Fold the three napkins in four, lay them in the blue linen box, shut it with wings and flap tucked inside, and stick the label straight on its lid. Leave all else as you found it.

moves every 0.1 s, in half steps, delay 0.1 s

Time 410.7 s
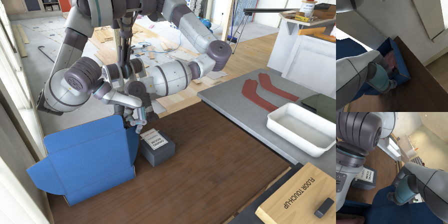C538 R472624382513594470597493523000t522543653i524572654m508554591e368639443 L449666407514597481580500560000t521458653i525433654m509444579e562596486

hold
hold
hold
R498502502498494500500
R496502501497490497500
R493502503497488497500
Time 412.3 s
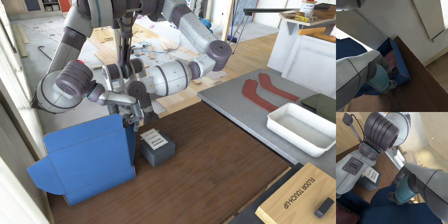C538 R469624384526591468586493550003t521541654i524575655m508554593e363637444 L449666407514597481580500560000t521458653i525433655m509444579e562596486

R490502500498480498500i500498499
R490502500498480498500
R488500497498480498500 L504510501
R486500497498480500500
R486502499498480500500
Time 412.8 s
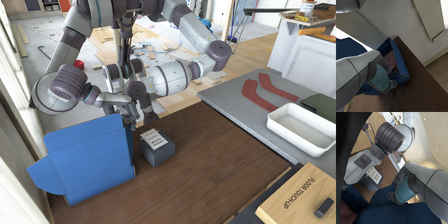C538 R466624385533590471576493564003t521541654i524575655m508554593e362635443 L449666407514597481580500560000t521458653i525433655m509444579e563596486

R486502499497480497500
R484502498497482495500
R480502496497482495500
R480502496497482497500i500497499
R481502494497484497500
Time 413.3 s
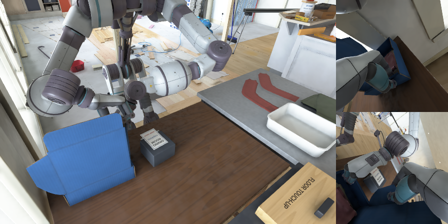C538 R462624384540588474564493576003t521541654i524576655m508554593e360634442 L449666407514597481580500560000t521458653i525433655m509444579e563596486

R483500494498488498500
R485500493498492498500
R487500493
R486502491498498500500
R486502491500498500500
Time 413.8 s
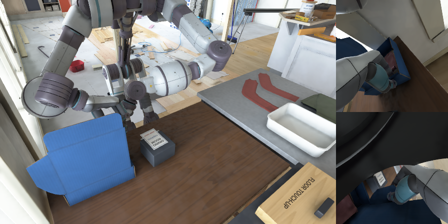C538 R459624383544587476558493581003t521541654i524575655m508554593e358633442 L449666407514597481580500560000t521458653i525433655m509444579e563596486

R486500491500496500500
R488500491
Ri500496500
hold
hold
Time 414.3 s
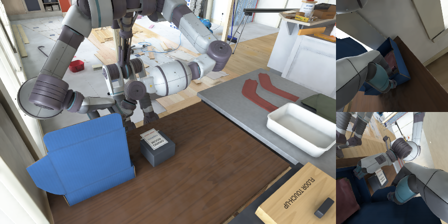C538 R456624382545586477556493582003t521541654i524575655m508554593e357631441 L449666407514597481580500560000t521458653i525433655m509444579e563596486

Ri500496499
hold
R498502498i500496498
R495504495500502500500
R492504492500504498500i500497498
R488502489500506498500i500498499
